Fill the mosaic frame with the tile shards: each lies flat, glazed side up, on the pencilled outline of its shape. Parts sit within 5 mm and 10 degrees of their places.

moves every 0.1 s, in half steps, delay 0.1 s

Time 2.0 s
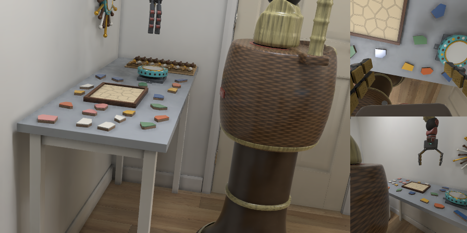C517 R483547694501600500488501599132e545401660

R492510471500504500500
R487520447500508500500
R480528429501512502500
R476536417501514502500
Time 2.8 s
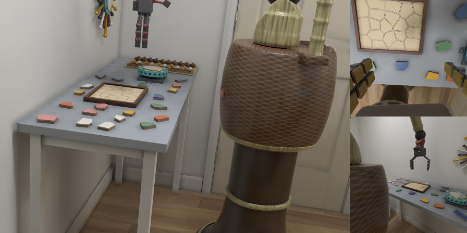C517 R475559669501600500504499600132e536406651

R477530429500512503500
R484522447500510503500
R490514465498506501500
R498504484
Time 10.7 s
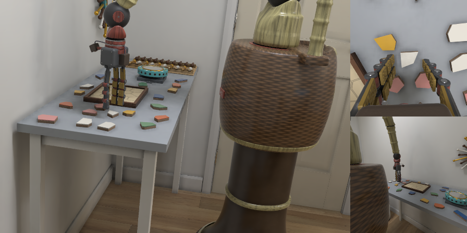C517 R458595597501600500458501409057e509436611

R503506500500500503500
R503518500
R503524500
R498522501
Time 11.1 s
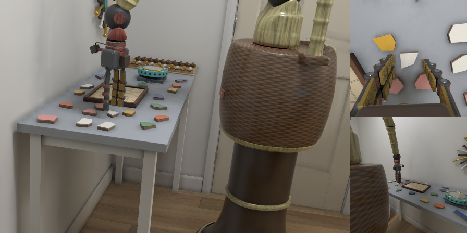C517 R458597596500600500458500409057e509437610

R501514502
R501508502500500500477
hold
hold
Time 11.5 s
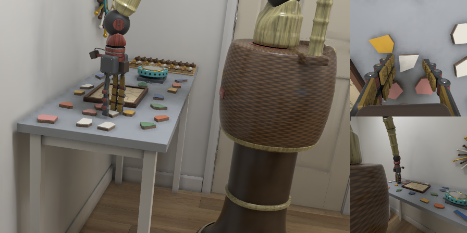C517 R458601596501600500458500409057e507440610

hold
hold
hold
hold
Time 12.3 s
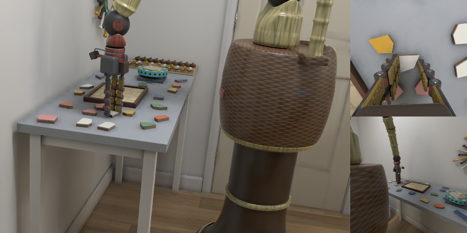C517 R458601596501600500458500409036e507440610

R499460508498510501500
R500472516498522501500
R498484527500538500500
R494486538500552500500
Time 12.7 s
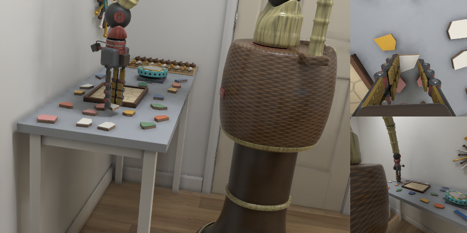C517 R458595598500600500451500413036e510435612

R495488545500562500500
R495486549500568500500
R495486549500570500500
R494488548500570500500
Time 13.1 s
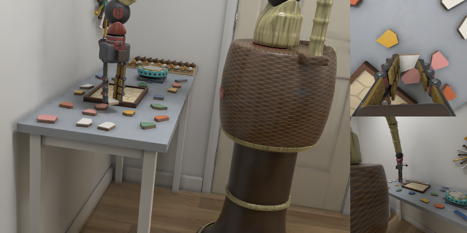C517 R456593606500600500420500441036e510434617

R494492548500570500500
R495494549500570500500
R495496549500570500500
R495496549500570500500
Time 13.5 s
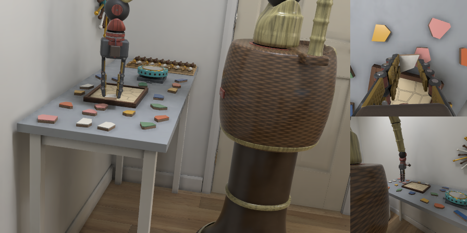C517 R455592616500600500401500488036e509433623

R494496548500570500500
R494496548500570500500
R494498548500570500500
R494498548500570500500
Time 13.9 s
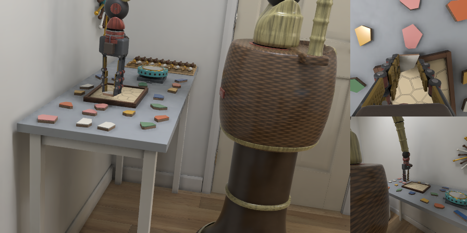C517 R453592626500600500407500538036e509433629

R495496549500570500500
R495496549500568500500
R495496549500570500500
R494498548500570500500
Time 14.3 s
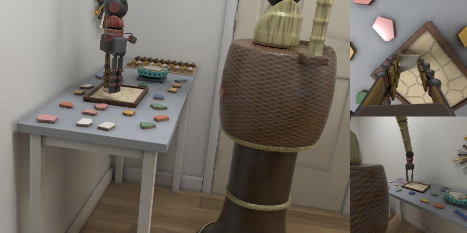C517 R452592636500600500437500578036e508434635

R496498546500570500500
R496496546502570499500
R494494548500570500500
R494494548500570500500
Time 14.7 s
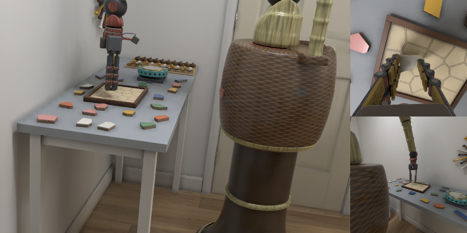C517 R450592645500600500483500599036e508435641

R496496546500570500500
R496496546500570500500
R496496546500570500500
R496496546500570500500
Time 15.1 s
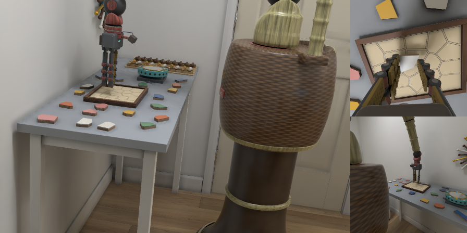C517 R449592655501600499534500594036e507436647

R496496546500570500500
R494496548501570502500
R493496546501570502500
R495498545500570500500
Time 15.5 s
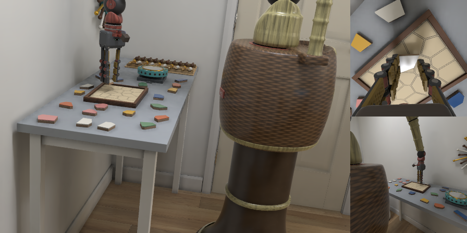C517 R447591665500600499575500566036e507437652

R496500544500570500500
R497502545502568499500
R495502542500564500500
R496504536500556500500
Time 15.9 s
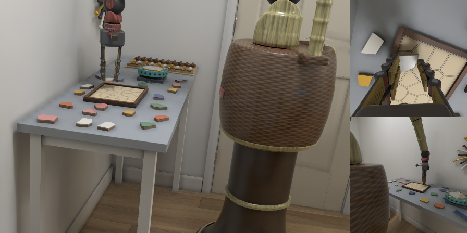C517 R445592675501600499598500521036e507439658

R498504527501542502500
R500504516501528502500
R502502506500514500500
hold
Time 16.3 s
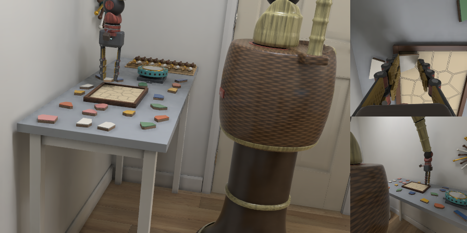C517 R444594681500600499599500489036e506442662

hold
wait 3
R503496495
hold
hold
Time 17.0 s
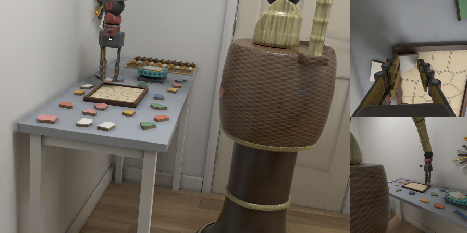C517 R444594681500600499599499487036e506442662

hold
R500496500500502500500
R497500500502502499500
R499506498
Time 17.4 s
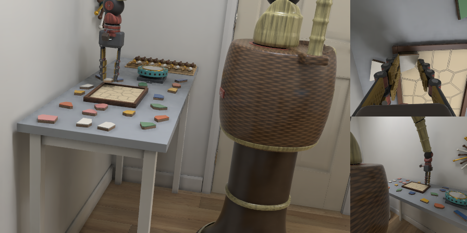C517 R444594681501600499599499486036e506442662

R500512497
R500512497
R503510498
R503508498
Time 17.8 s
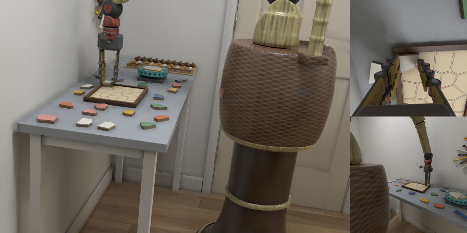C517 R444597681501600500599499486036e505444662

R504504499500500500510
R502500499500500500507
hold
hold
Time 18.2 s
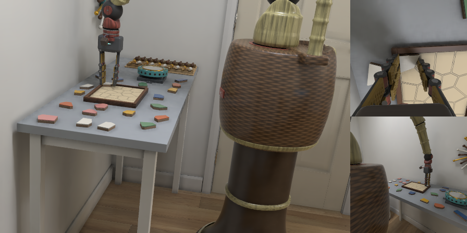C517 R444599681501600500599499486036e504446662

Re490500503
hold
R502494499
R502482499
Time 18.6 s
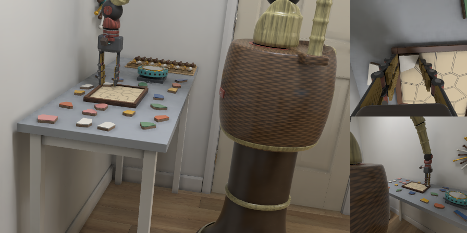C517 R444598681501600500599499486043e504445662

R503470498500500500506
R508466484500502500500
R514472466500504500500
R524480440500508500500
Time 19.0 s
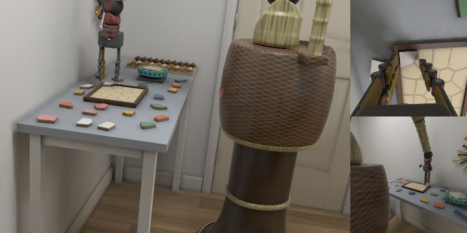C517 R445594679501600499599499485046e505442661

R530484421500510500500
R536490406500510500500
R538494399500512500500
R538494396500512500500
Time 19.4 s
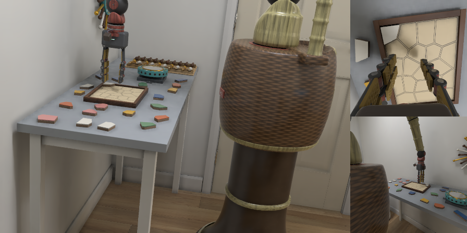C517 R451591662501600500598499478049e508436652

R540494395500512500500
R540494395498512501500
R541494397497512500500
R539496398497512500500
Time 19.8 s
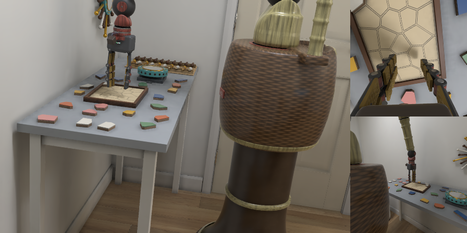C517 R459591641500600501595500469049e511431639

R537496398499512498500
R539500398499514498500
R538500399497514500500
R536504406497512500500
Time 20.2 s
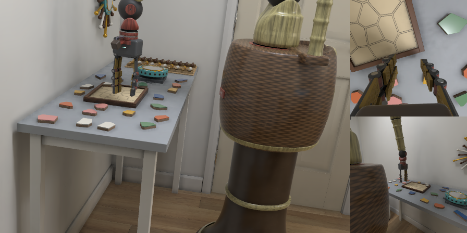C517 R467591620501600501592500460049e513428626

R531508417497510500500
R524516440
R517520464498504501500
R508514484
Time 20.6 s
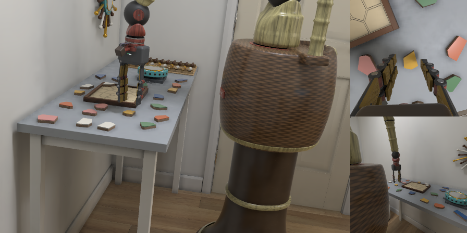C517 R473594604501600500589500455049e515429615

hold
R501496502499500498500
hold
hold
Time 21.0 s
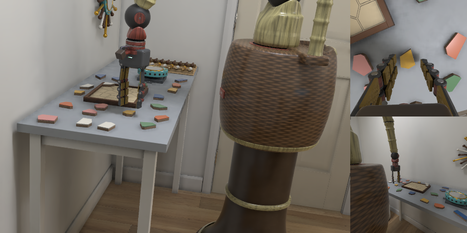C517 R473595603501600500589499454049e515430613

hold
hold
R501496504
R499496506
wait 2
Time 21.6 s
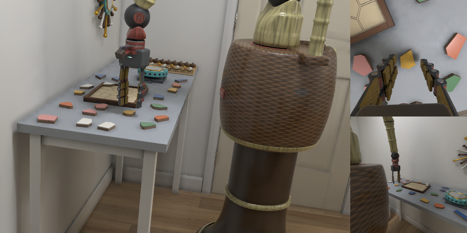C517 R473595603501600500589499454049e515430614

hold
R502508503
R501518504
R501524504
R500522503
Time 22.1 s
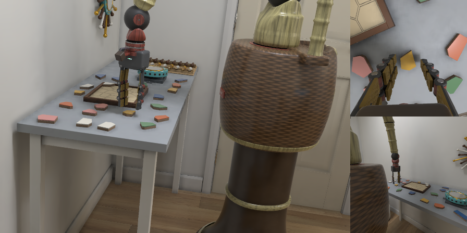C517 R473597603501600500589499454049e513432613

R501516502
R501508502500500503482
hold
hold
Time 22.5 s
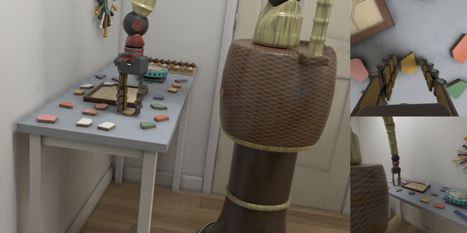C517 R472601603501600500589499454049e512435613

hold
hold
hold
hold
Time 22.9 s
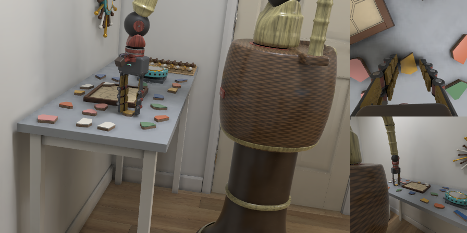C517 R473601603500600500589500454041e512435613

hold
R503494500
R503478500500500500497
R502460503500498500500
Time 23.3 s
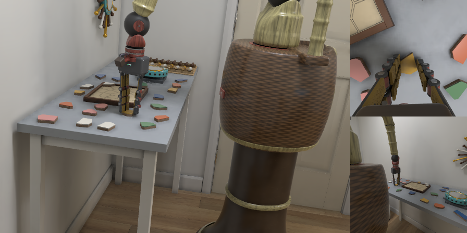C517 R473601603500600500589500454033e512435613

R500454510500490500500
R499460518500478500500
R497468528500460500500
R494474538500446500500
